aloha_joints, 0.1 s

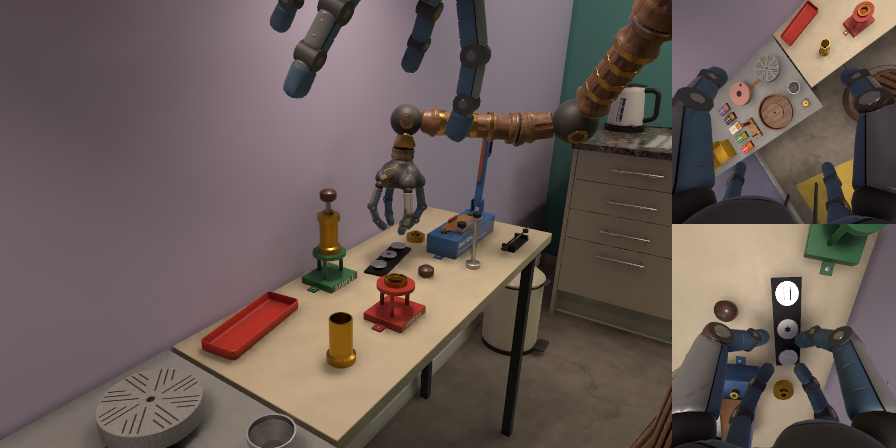R joints 60 38 -82 90 41 -90 70, 664 -299 109, 4 8 -100, 69 -72 -3, 58, tips 0 -42 178, 36 0 178, 0 36 178, -36 0 178. L joints -17 99 74 147 -90 -110 -42, 397 472 586, 43 -4 -90, -7 -100 1, 195, tips 0 110 179, 110 0 179, 0 -110 179, -110 0 179. Torso joints 562. Base. Camera 169 958 627, 44 -82 -36, -88 -47 -1
[-0.299, 1.729, 1.288, 2.568, -1.571, -1.914, -0.735, 1.00, 0.000, 0.110, 0.179, 0.110, 0.000, 0.179, 0.000, -0.110, 0.179, -0.110, 0.000, 0.179, 1.042, 0.670, -1.430, 1.563, 0.718, -1.578, 1.226, 0.30, 0.000, -0.042, 0.178, 0.036, 0.000, 0.178, 0.000, 0.036, 0.178, -0.036, 0.000, 0.178, 0.562, 0.000, 0.000, 0.000]

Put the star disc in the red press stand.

[-0.298, 1.730, 1.287, 2.568, -1.573, -1.914, -0.737, 1.00, 0.000, 0.110, 0.179, 0.110, 0.000, 0.179, 0.000, -0.110, 0.179, -0.110, 0.000, 0.179, 0.950, 0.682, -1.432, 1.455, 0.691, -1.540, 1.243, 0.22, 0.000, -0.036, 0.177, 0.032, 0.000, 0.176, 0.000, 0.032, 0.176, -0.032, 0.000, 0.176, 0.561, 0.000, 0.000, 0.000]
